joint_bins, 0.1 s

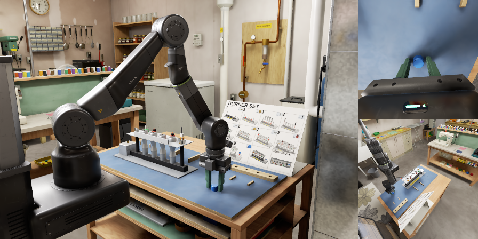R joints 21 57 93 0 31 -27, 477 -232 27, 0 0 -100, 10 -99 0, 40. Torso joints 479. Base. Camera -365 -853 524, 71 67 -22, 68 -73 -2

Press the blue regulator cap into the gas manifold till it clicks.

128 128 128 128 128 128 51 128 128 128 128
